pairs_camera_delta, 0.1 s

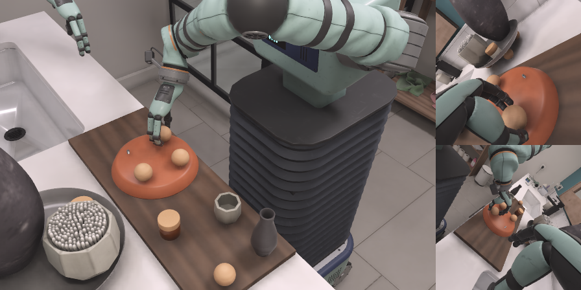R -321 -238 993, -1 73 68, 55 57 -61, 81, tips 13 -10 103, 18 89 104, 3 90 105. L -123 -27 961, -1 74 68, 32 -64 70, 44, tips 12 -11 104, 18 -68 105, 3 -68 105. Base. Camera 696, 0 -74 -68

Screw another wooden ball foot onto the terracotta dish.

R: position x=+0 y=-1 z=+1 thumb thumb_x=+0 thumb_y=+0 thumb_z=+0 | L: position x=-1 y=-1 z=+2 rotation rx=-0.1 ry=+0.1 rz=+0.0 grip=-8 thumb thumb_x=+0 thumb_y=-5 thumb_z=+0 index index_x=+0 index_y=+5 index_z=+0 middle middle_x=+0 middle_y=+5 middle_z=+0
